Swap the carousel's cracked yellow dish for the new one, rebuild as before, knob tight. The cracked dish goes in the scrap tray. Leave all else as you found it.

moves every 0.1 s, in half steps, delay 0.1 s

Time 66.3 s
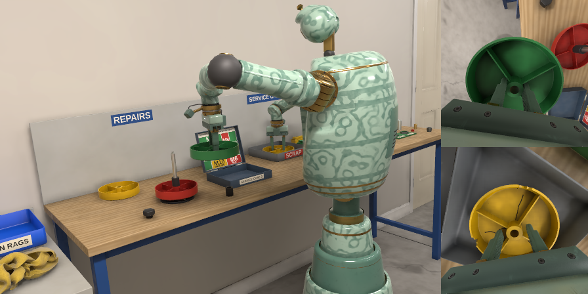C512 R570623794499600500597501474048e619538751 L490576599500600500474500596031e502506529

R500414494
R500392489
R495380477
R491380467
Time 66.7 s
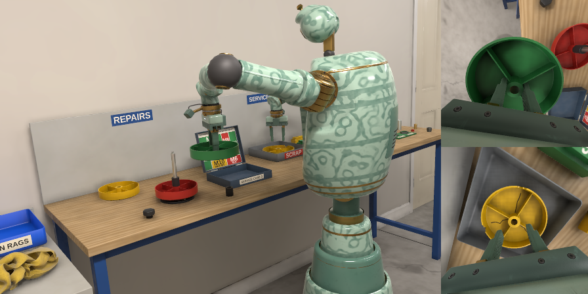C512 R569607792499600500597501474048e625531751 L490576599500600500474500596031e502506529

R488384453
R487388443
R483396436
R483410433
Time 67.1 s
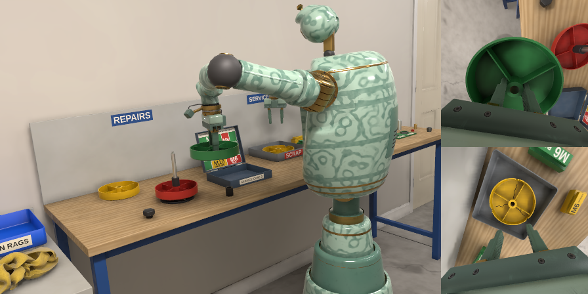C512 R567583783499600500597501474048e632525751 L490576599500600500474500596031e502506529

R486438442
R488466456
R493486476
hold
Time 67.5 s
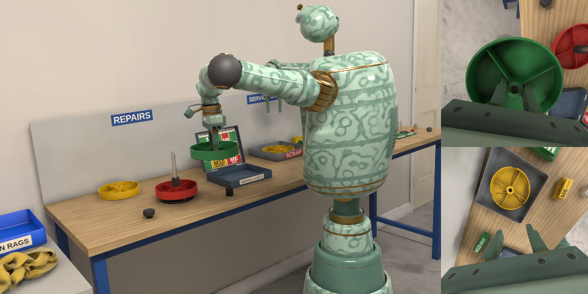C512 R564569772499600500597501474048e632522751 L490576599500600500474500597031e502506529

hold
hold
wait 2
R500500497
hold
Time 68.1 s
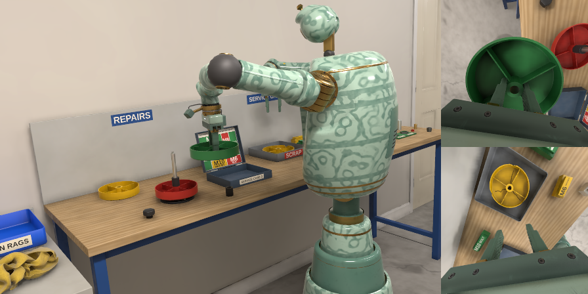C512 R563569771499600499597500474048e632522751 L490576599500600500474500596031e502506529

hold
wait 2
B502502502
B505505504
B507507506
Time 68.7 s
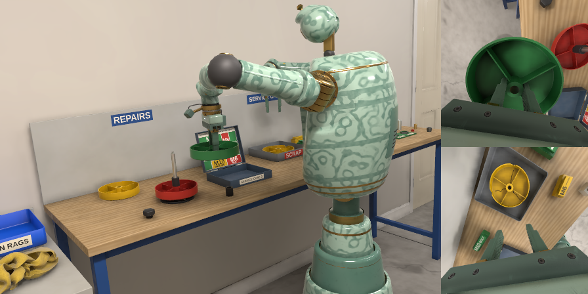C512 R563569770499600499597500474048e631522751 L490576599500600500474500596031e502506529

B509509508
B511511509
B513513511
B515515513
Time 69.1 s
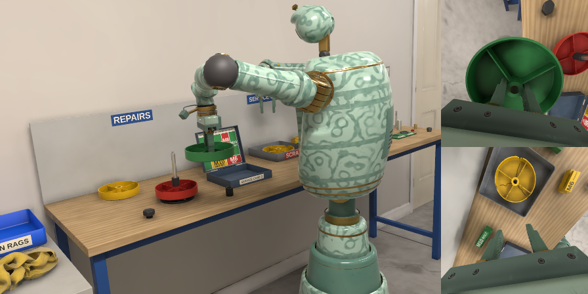C512 R554569767499600499597500476048e624522749 L485576595500600500472500596031e499506525

B517518515
B519520517
B521522518
B523523520
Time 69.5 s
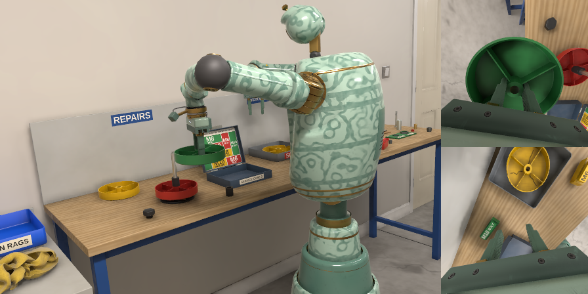C512 R538569761499600499598500481048e608522746 L476576586500600500467500595031e493506517

B524524521
B525526522
B527528523
B528529524
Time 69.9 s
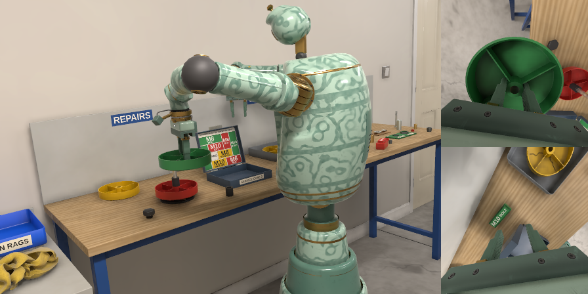C512 R516569752500600499599500487048e586522741 L465576573500600500462500592031e486506505

B528529525
B529530526
B530531526
B531532526
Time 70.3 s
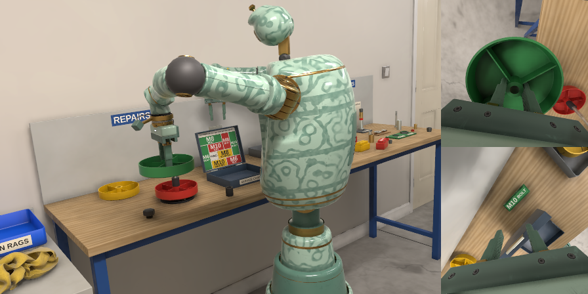C512 R493569740500600499600500493048e561522733 L453576558500600500456500590031e478506490

B531532527
B531532527
B530532527
B530532527
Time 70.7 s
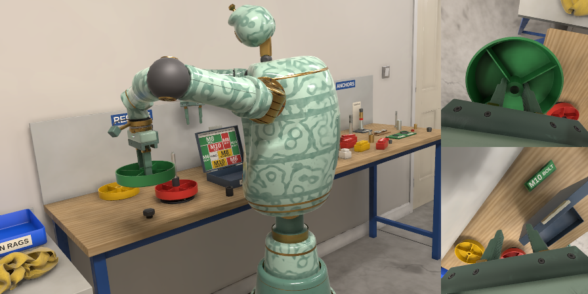C512 R462569722500600499600500502048e534522722 L439576537500600500448500585031e470506473

B530531526
B530530526
B529530525
B528529525
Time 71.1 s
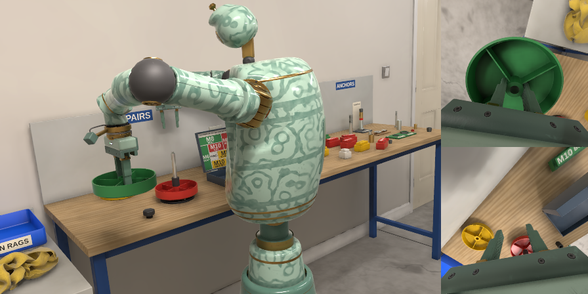C512 R437569703500600499600500510048e508522709 L428576518500600500441500581031e465506456

B527528523
B526527522
B524525521
B523524520
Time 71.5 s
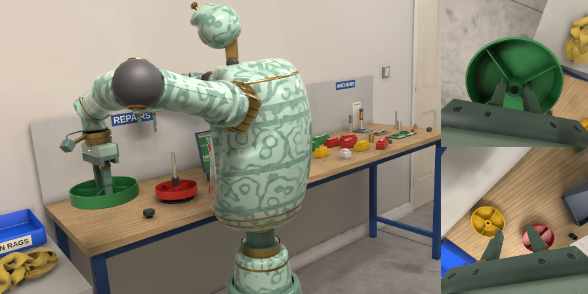C512 R415569685500600499599500517048e486522696 L420576499500600500436500577031e460506441

B521522519
B520520517
B518518516
B516516514
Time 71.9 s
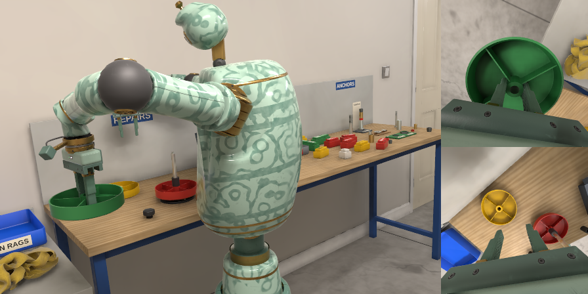C512 R399569670500600499597500522048e469522685 L414576484500600500432500573031e458506428

B514514512
B512512510
B510510508
B507508507
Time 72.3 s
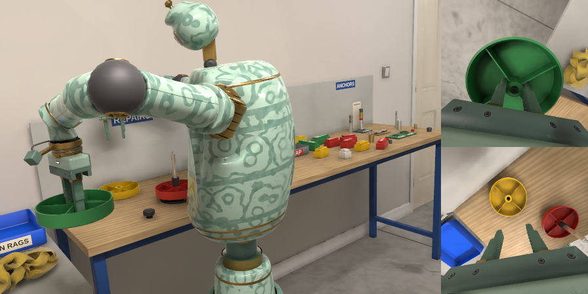C512 R389569659500600499597500526048e459522677 L411576474500600500429500570031e457506420

B505505505
B503503502
hold
hold
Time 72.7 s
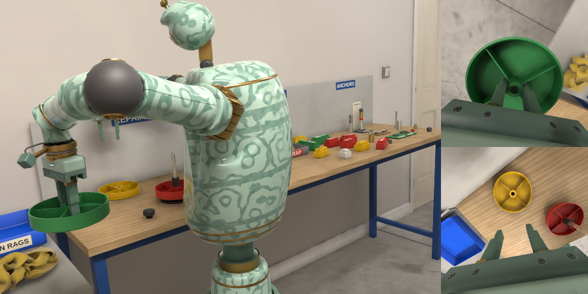C512 R385569655500600499596500527048e454522673 L410576470500600500428500569031e456506416

hold
hold
hold
R501518507500502500500
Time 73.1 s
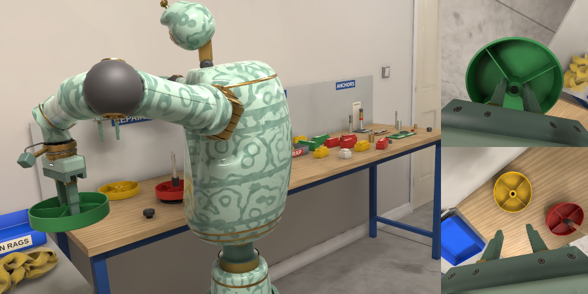C512 R385569655500600499596500527048e454522673 L410576470500600500428500569031e456506416

R500542517
R498566527500506500500
R498584532500508500500
R498596535500510500500
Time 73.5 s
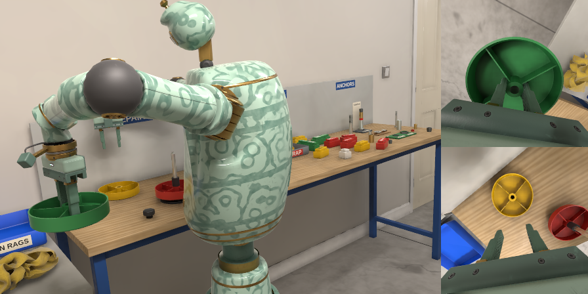C512 R385577658500600499597500525048e455524674 L410576470500600500428500569031e456506416

R498600538501512501500
R498604538501512501500
R498604538500512503500
R496596534499510501500
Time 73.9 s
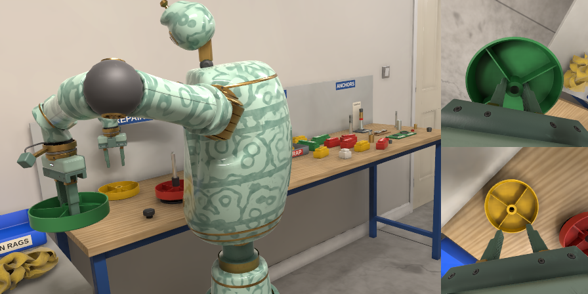C512 R384601667500600500599500516048e454529673 L410576470500600500428500569031e456506416

R498586530500508500500
R498566521501506501500
R498546513
R500524506
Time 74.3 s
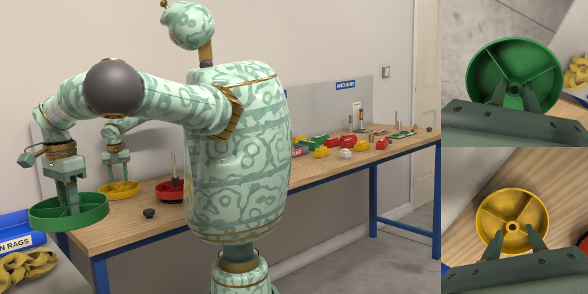C512 R384618673500600500599500510048e450534671 L410576470500600500428500569031e456506416

hold
hold
hold
R501498501500502500500
R500500500
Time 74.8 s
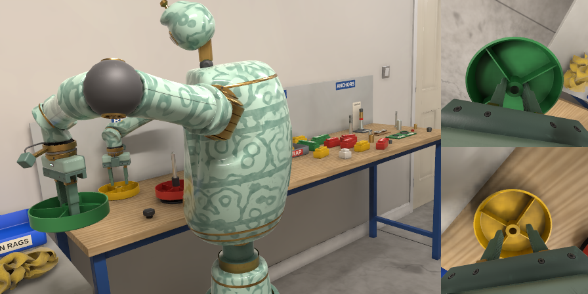C512 R384620673500600500599500510048e450536671 L410576470500600500428500569031e456506416

R496506496
R493514490500502500500
R495520491
R499520496
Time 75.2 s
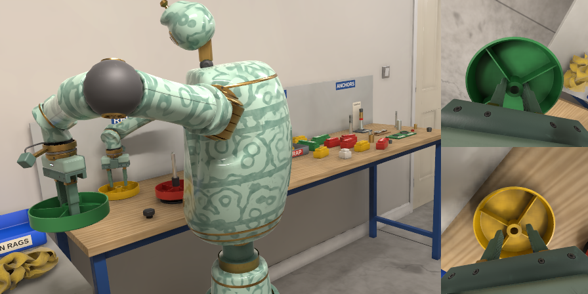C512 R383622672500600500600500509048e448536670 L410576470500600500428500569031e456506416

R500512500
hold
hold
R501500499500500500460
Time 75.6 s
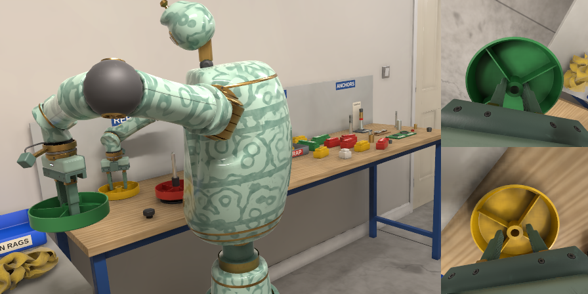C512 R382624672500600500600500509048e447538669 L410576470500600500428500569031e456506416

R503500500500500500460
R501500501500500500466
hold
hold
hold
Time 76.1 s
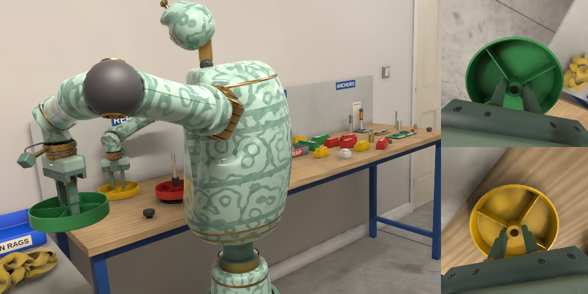C512 R382624672500600500600500509031e447538669 L410576470500600500428500569031e456506416

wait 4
R501474501
R501446501
R500418500
R500402497
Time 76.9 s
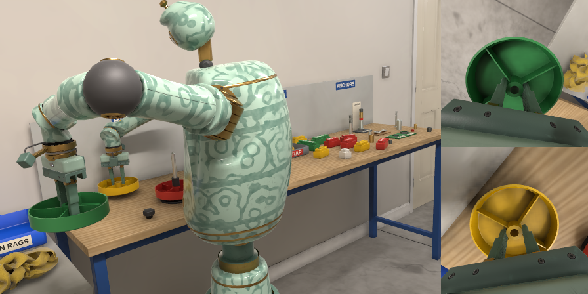C512 R383619672500600500600500509031e449536670 L410576470500600500428500569031e456506416

R500394494
R502394487e514466509
R502400459
R503408428
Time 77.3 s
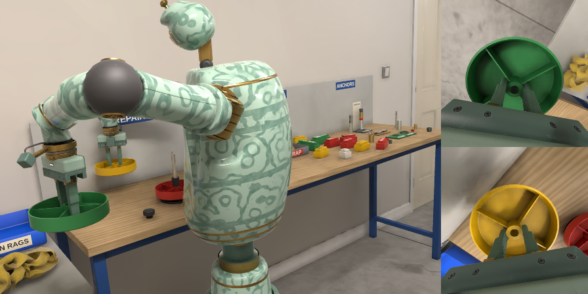C512 R383595670500600500600500509031e453529673 L410576470500600500428500569031e456506416

R505424404
R505436390
R506450381
R507458377
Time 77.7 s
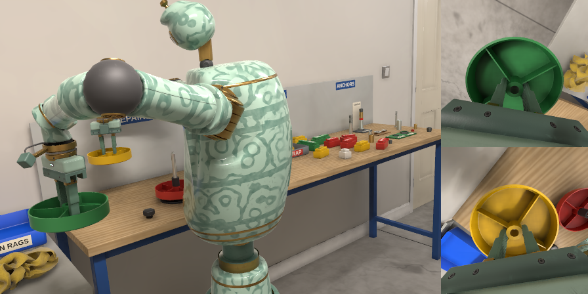C512 R383580649500600500600500509031e452525672 L410576470500600500428500569031e456506416

R507466374
R507472374
R507476374e444480462
R507480374
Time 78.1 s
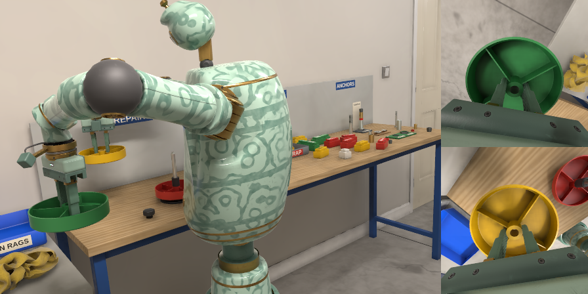C512 R384574623500600500600500509031e443522667 L410576470500600500428500569031e456506416

R507482371
R507486371
R507490371
R509492370
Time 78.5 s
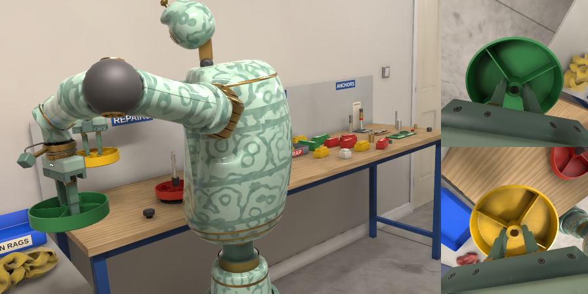C512 R385570597500600500600500509031e429519656 L410576470500600500428500569031e456506416

R509496373
R509498373
R507504377
R508508387
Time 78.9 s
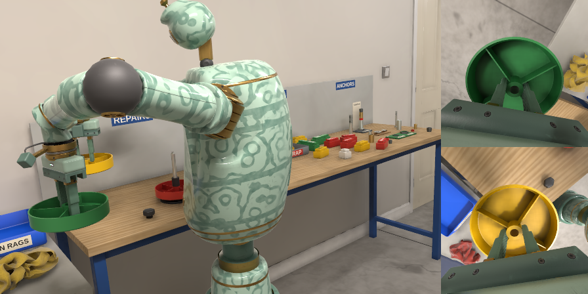C512 R386570570501600500600499509031e416518638 L410576470500600500428500569031e456506416

R506514414
R504516444
R503512472
R502502490
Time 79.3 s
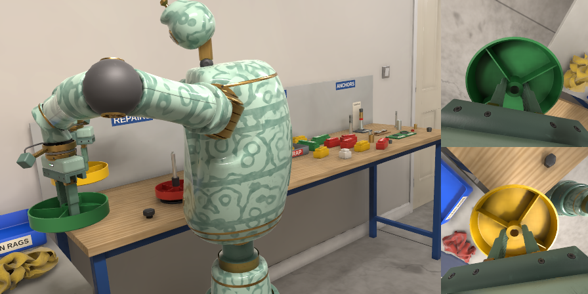C512 R386573554501600500600499509031e410520623 L410576470500600500428500569031e456506416

hold
hold
hold
B498498494
B494493483
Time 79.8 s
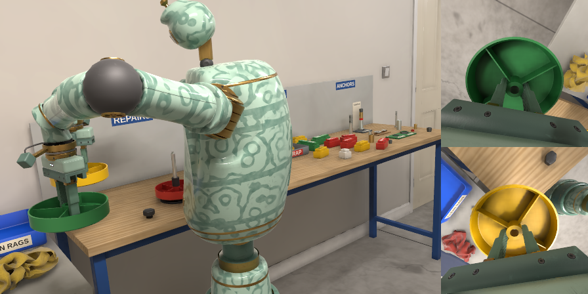C512 R386573554501600500600499509031e409520622 L410576470500600500428500569031e456506416

R503498503 B490488469
R504498507499500501500 B486484458
B482481447
B479477438
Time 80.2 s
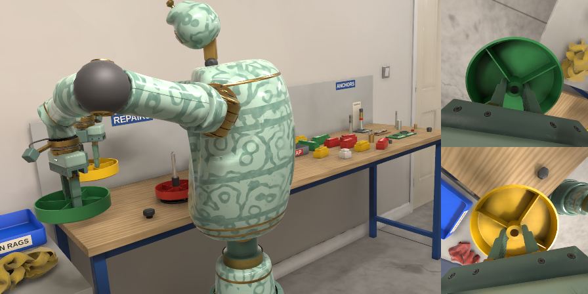C512 R392573571500600500600500499031e419520634 L407576486500600500435500576031e450506425

B477475431
B475473426
B473472422
B473471421
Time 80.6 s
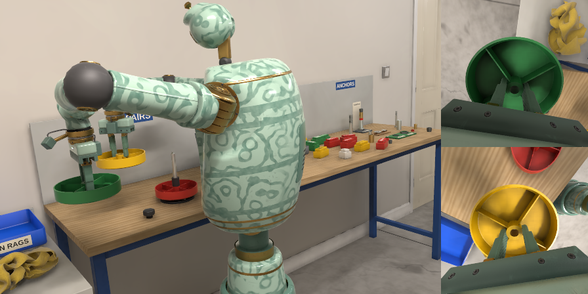C512 R410573605500600499598500478031e448521659 L407576518501600500453500588031e437506449

B473471422
B474472425
B476474430
B479477437
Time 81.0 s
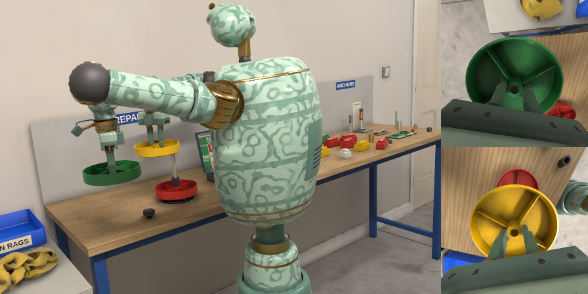C512 R438573637500600499590500457031e488521681 L415576553500600500474500596031e428506479

B482480446
B485484456
B489488468
B493492480
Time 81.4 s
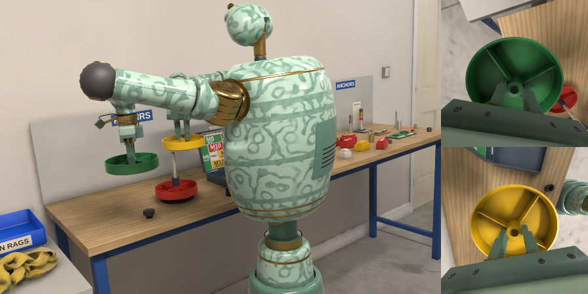C512 R459573654500600499583500444031e518521691 L425576574500600500489500599031e426506501

hold
hold
hold
hold
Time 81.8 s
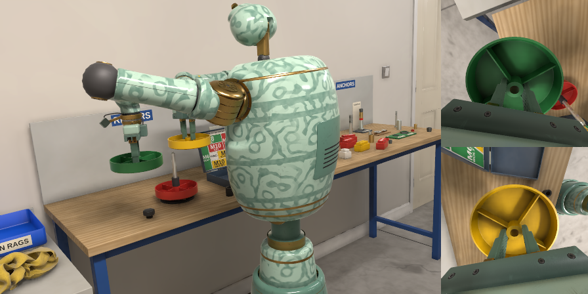C512 R463573656500600499581500442031e525521692 L426576577500600500491500600031e426506506

hold
hold
hold
R497498497500498500500
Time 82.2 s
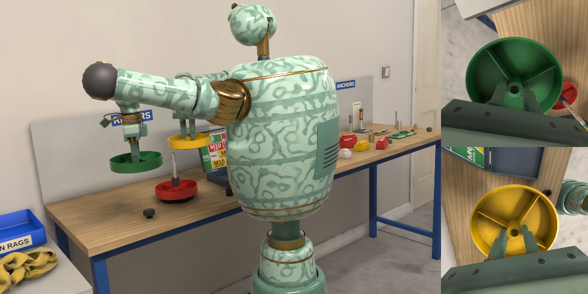C512 R463573656500600500581500442031e525521692 L426576577500600500491500600031e426506506

R488496490500486500500
R475492480500470500500
R464492471500450500500
R457494466500438500500
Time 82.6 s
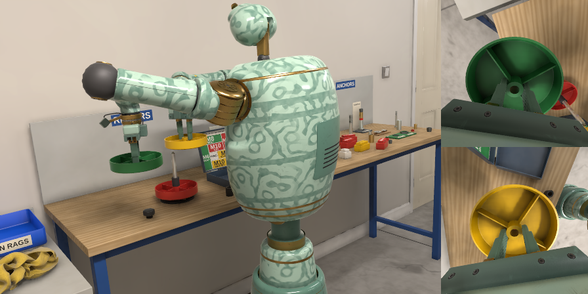C512 R460573654500600499587500451031e522520690 L426576577500600500491500600031e426506506

R454496466501434501500
R454498466501436501500
R465508472500452500500
R476514481499472501500
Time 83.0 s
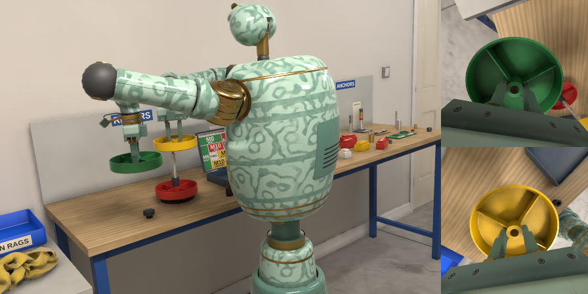C512 R449573646500600500600500500031e513516682 L426576577500600500491500600031e426506506

R489510491499488501500
hold
hold
R501498499
hold
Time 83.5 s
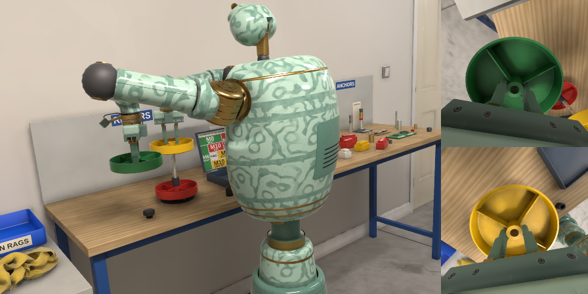C512 R447575645500600500600500509031e510517679 L426576577500600500491500600031e426506506

hold
R503500500
R503504500
R503508500
R503510500
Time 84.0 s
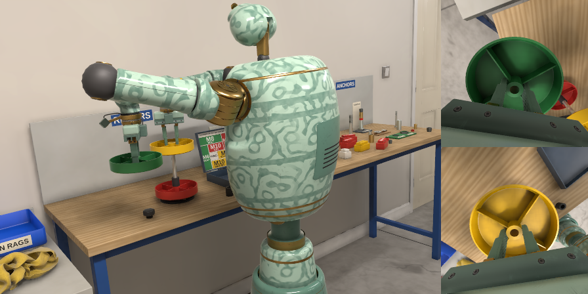C512 R447575645500600500600500508031e510518679 L426576577500600500491500600031e426506506

R501510499
R501510499
R500510500
R501510501
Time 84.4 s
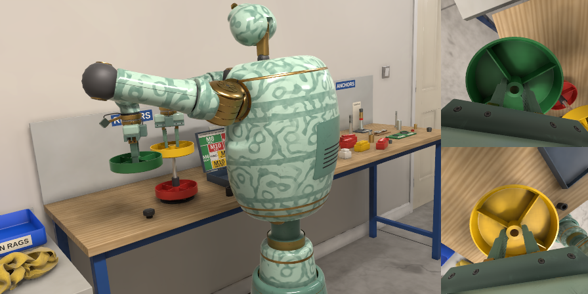C512 R447578645500600500600500509031e510519679 L426576577500600500491500600031e426506506

R503508500
hold
hold
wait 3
R501496499
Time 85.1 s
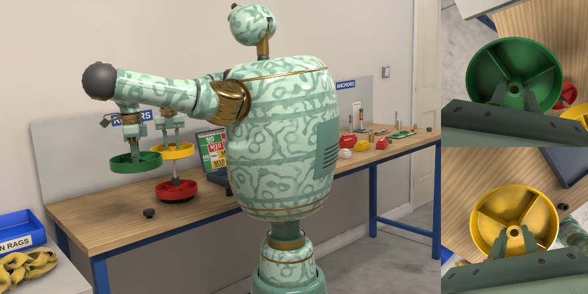C512 R447580645500600500600500508031e510520679 L426576577500600500491500600031e426506506

hold
hold
R501500499
R501514499
R501530499
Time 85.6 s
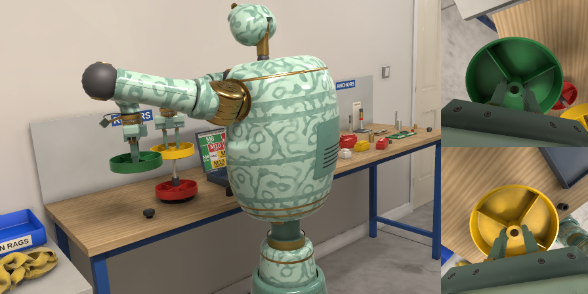C512 R447580645500600500600500508031e510520679 L426576577500600500491500600031e426506506

R501542499
R503550500
R503554500
R501554499e497540497
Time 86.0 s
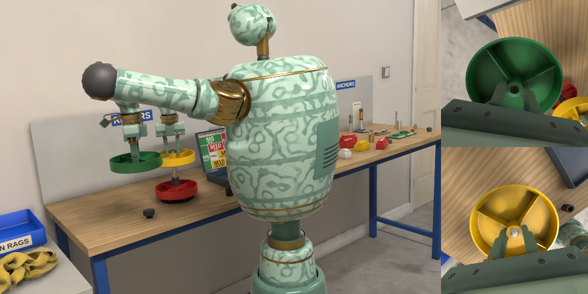C512 R447588645500600500600500508031e510525679 L426576577500600500491500600031e426506506

R501548499e500538497
R501540499
R501532499
R503524500
